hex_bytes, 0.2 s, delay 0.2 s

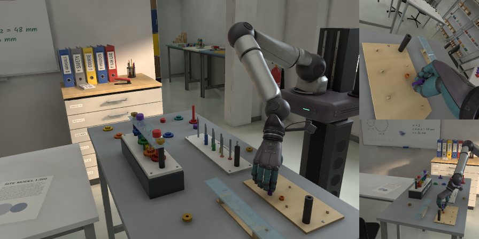R 263 492 746, 0 100 0, -44 0 -90, 9, tips 15 35 125, 21 58 126, 4 59 126, -13 57 122, -28 59 110. Base. Camera 532, -1 34 94, 100 4 0

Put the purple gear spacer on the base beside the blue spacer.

8038057A7800800800FFF7F77E78068008008007FE7E57F98007F37F47FE7F0801800800800
